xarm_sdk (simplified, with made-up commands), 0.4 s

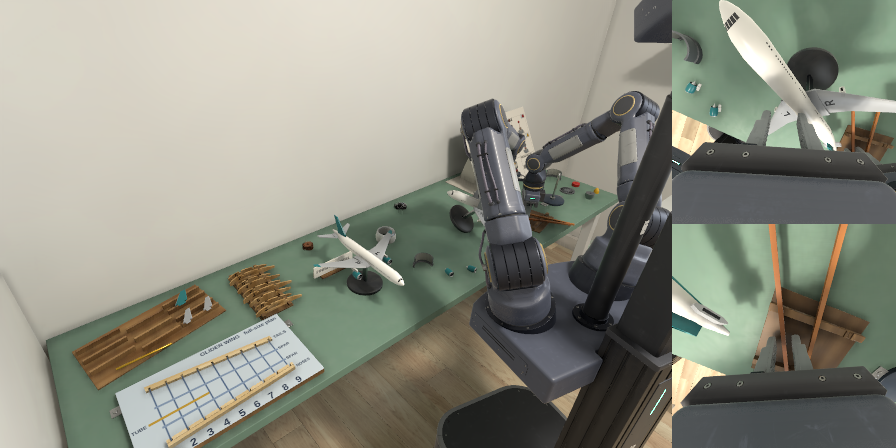R 486 -295 24, -1 0 -100, 76 -65 0, 22. L 464 -62 149, 13 12 -98, 58 -81 -2, 38. Base. Camera -486 856 848, 78 -32 -53, -39 -92 -1
right.set_servo_cartesian([485.9, -295.2, 24.3, -179.8, 0.3, 49.3])
right.set_gripper_position(168)
left.set_servo_cartesian([463.6, -62.0, 148.8, -178.8, -10.4, 35.6])
left.set_gripper_position(290)
base.move(0.0, 0.0, 0.0)

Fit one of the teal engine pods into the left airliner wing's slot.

right.set_servo_cartesian([485.8, -295.7, 23.3, -179.8, 0.2, 49.3])
right.set_gripper_position(145)
left.set_servo_cartesian([463.9, -62.0, 147.6, -178.7, -10.3, 35.6])
left.set_gripper_position(292)
base.move(0.0, -0.1, 0.0)
